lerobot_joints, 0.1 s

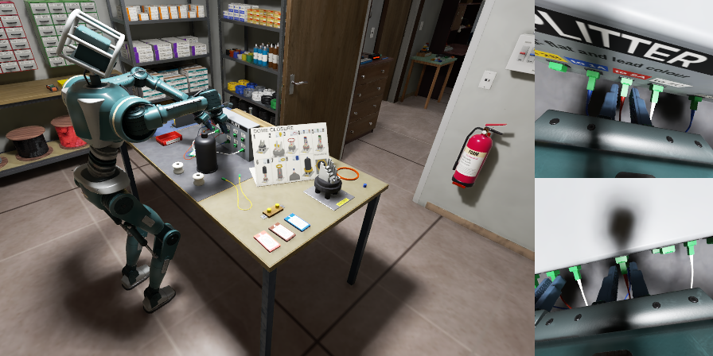R joints 98 22 -116 76 -96 61 68, 609 -130 136, 34 -4 -94, -16 -99 -1, 20. L joints 95 7 -123 68 -102 44 64, 633 25 100, 49 -9 -87, -16 -99 1, 20. Torso joints 420. Base. Camera -524 -1322 884, 66 51 -55, 62 -78 3
{"right_j1.pos": 98.4, "right_j2.pos": 21.9, "right_j3.pos": -115.7, "right_j4.pos": 76.4, "right_j5.pos": -95.7, "right_j6.pos": 60.7, "right_j7.pos": 67.7, "right_grip.pos": 18, "left_j1.pos": 95.4, "left_j2.pos": 7.3, "left_j3.pos": -123.2, "left_j4.pos": 68.2, "left_j5.pos": -101.6, "left_j6.pos": 44.2, "left_j7.pos": 64.3, "left_grip.pos": 18, "t1.pos": 419.5, "forward.pos": 0.0, "left.pos": 0.0, "turn_left.pos": 0.0}

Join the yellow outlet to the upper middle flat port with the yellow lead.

{"right_j1.pos": 99.5, "right_j2.pos": 22.9, "right_j3.pos": -115.5, "right_j4.pos": 78.8, "right_j5.pos": -95.5, "right_j6.pos": 61.5, "right_j7.pos": 68.3, "right_grip.pos": 18, "left_j1.pos": 96.6, "left_j2.pos": 8.1, "left_j3.pos": -123.3, "left_j4.pos": 70.6, "left_j5.pos": -102.2, "left_j6.pos": 44.7, "left_j7.pos": 65.7, "left_grip.pos": 18, "t1.pos": 419.6, "forward.pos": 0.0, "left.pos": 0.0, "turn_left.pos": 0.0}
